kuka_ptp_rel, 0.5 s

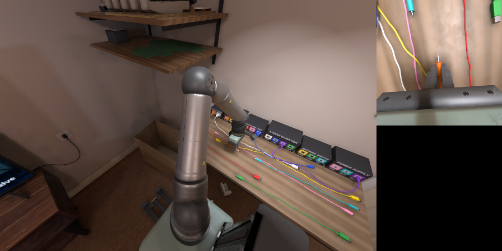R joints 51 36 -44 115 22 40 80, 34 -452 47, -17 2 -99, 11 99 0, 9. Torso joints 529. Base. Camera -17 85 684, 44 -56 -70, -79 -61 0

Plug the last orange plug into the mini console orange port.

PTP_REL {A1 2.88, A2 0.20, A3 10.05, A4 -10.62, A5 -6.84, A6 0.75, A7 -23.85}
GRIP(0.0)
